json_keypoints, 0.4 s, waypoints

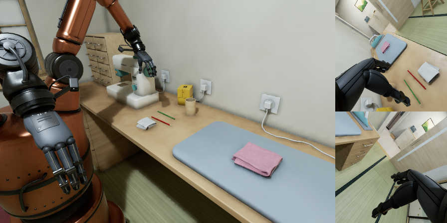R 509 19 277, 0 0 -100, 100 0 0, 81, tips 13 -10 103, 18 89 104, 3 90 105, -11 90 102. L 38 545 260, 0 0 -100, -100 0 0, 81, tips 13 10 103, 18 -89 104, 3 -89 105, -11 -90 102. Camera 845 -27 523, -67 59 -44, 68 74 -5
{"right": {"points": [509.4, 19.2, 397.4, 459.1, 19.5, 277.4, 559.7, 19.3, 277.3], "thumb": [12.5, -10.3, 103.3], "index": [17.8, 89.0, 104.3], "middle": [3.3, 89.6, 105.3], "ring": [-10.6, 89.9, 102.2]}, "left": {"points": [37.9, 545.0, 379.9, -12.4, 544.9, 259.9, 88.2, 544.9, 259.9], "thumb": [12.6, 10.3, 103.3], "index": [17.8, -89.0, 104.3], "middle": [3.3, -89.5, 105.3], "ring": [-10.6, -90.1, 102.1]}}

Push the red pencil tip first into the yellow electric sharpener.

{"right": {"points": [509.2, 19.9, 330.6, 459.0, 20.0, 210.6, 559.6, 19.9, 210.7]}, "left": {"points": [38.1, 545.3, 312.6, -12.2, 545.3, 192.6, 88.4, 545.3, 192.6]}}
